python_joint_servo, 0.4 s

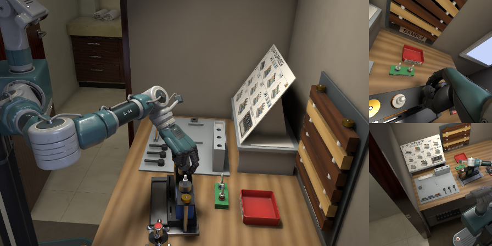R joints 111 64 -108 111 62 -89 94, 542 -315 153, 0 1 -100, 68 -74 -1, 31, tips 16 26 124, 25 71 126, 7 73 126, -10 41 58, -22 41 53. Torso joints 654. Base. Camera 375 -1134 750, 18 86 -47, 98 -19 2
arm.servo_j([1.940, 1.117, -1.882, 1.936, 1.087, -1.562, 1.636])
arm.gripper.move(0.031)
arm.move_thumb(0.016, 0.026, 0.124)
arm.move_index(0.025, 0.071, 0.126)
arm.move_middle(0.007, 0.073, 0.126)
arm.move_ring(-0.010, 0.041, 0.058)
arm.move_little(-0.022, 0.041, 0.053)
torso.move(0.654)
base.move(0.000, 0.000, 0.000)

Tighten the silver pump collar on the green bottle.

arm.servo_j([1.937, 1.154, -1.873, 1.955, 1.073, -1.501, 1.520])
arm.gripper.move(0.041)
arm.move_thumb(0.016, 0.019, 0.124)
arm.move_index(0.024, 0.076, 0.126)
arm.move_middle(0.007, 0.076, 0.126)
arm.move_ring(-0.010, 0.041, 0.061)
arm.move_little(-0.022, 0.040, 0.055)
